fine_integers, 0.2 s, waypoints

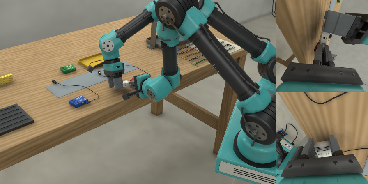R 657 24 32, -28 20 -94, 76 -56 -34, 44. L 582 -6 42, 76 -55 -34, 28 -20 94, 6. Camera 53 1309 840, 31 -80 -51, -92 -38 4
65703,2436,3244,-25221,-12720,2283,4377,58163,-643,4236,17567,8976,6303,637

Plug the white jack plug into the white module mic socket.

65821,2316,3140,-25193,-12863,2193,2991,57405,-117,4536,17565,8980,6329,0
